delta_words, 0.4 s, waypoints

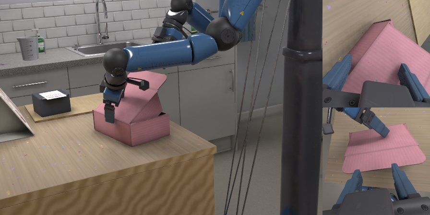R -32 261 1421, -44 83 -35, -64 -1 77, 60. L -171 379 1329, -14 77 63, 28 -58 77, 94. Base. Camera 484, -2 28 96, 100 5 0

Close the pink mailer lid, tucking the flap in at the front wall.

R left 1 down 4 tipright 1 L right 1 down 3 away 1 tipnear 1 B500500500
